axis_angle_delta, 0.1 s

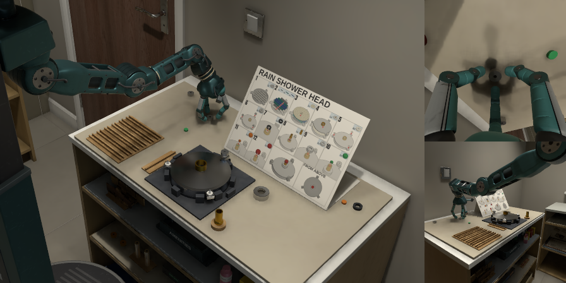R 667 -175 38, 0 0 -100, -38 93 0, 41, tips 0 -29 152, 25 14 153, -25 15 152. Base. Camera -702 -1066 1171, 67 43 -61, 56 -83 3

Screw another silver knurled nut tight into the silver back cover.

position: 0.0 0.0 -0.9; rotation: -0.27 -0.84 0.47 0.1; gripper: 4.1; thumb: 0.0 0.0 -0.1; index: 0.0 0.0 0.0; middle: 0.0 0.0 0.0
base: 0.0 0.0 0.0
